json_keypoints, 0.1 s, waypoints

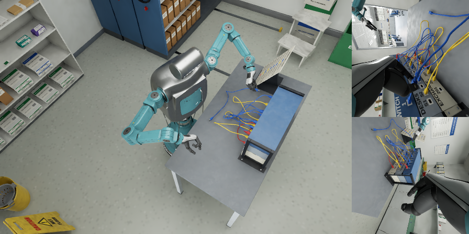R 515 -270 1190, 65 0 -76, 1 100 1, 14, tips 15 26 124, 15 68 126, 6 44 74. L 366 433 1014, 68 20 -70, -29 96 0, 2, tips 16 -34 123, 16 -58 125, 6 -45 62. Base. Camera 969 -637 2526, -45 26 -85, 62 78 -9
{"right": {"points": [436.4, -270.3, 1280.8, 514.5, -287.2, 1189.6, 514.8, -253.0, 1190.0], "thumb": [15.3, 26.4, 124.3], "index": [15.4, 67.6, 125.7], "middle": [6.5, 43.7, 74.2]}, "left": {"points": [283.6, 409.2, 1098.5, 362.4, 443.9, 1014.2, 368.7, 422.7, 1014.3], "thumb": [16.1, -34.5, 123.5], "index": [15.9, -57.8, 125.1], "middle": [6.4, -45.3, 62.3]}, "base": [0.0, 0.0, 0.000]}

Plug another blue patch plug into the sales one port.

{"right": {"points": [436.3, -270.0, 1280.7, 514.5, -287.2, 1189.7, 514.9, -253.1, 1189.9], "thumb": [15.6, 26.6, 124.3], "index": [15.5, 67.4, 125.3], "middle": [6.4, 43.8, 74.4]}, "left": {"points": [322.6, 434.2, 1052.4, 402.5, 466.8, 968.4, 407.9, 447.3, 968.4], "thumb": [18.5, -58.5, 113.1], "index": [21.1, -32.4, 112.8], "middle": [6.3, -44.6, 62.9]}, "base": [-0.1, 0.6, -0.001]}
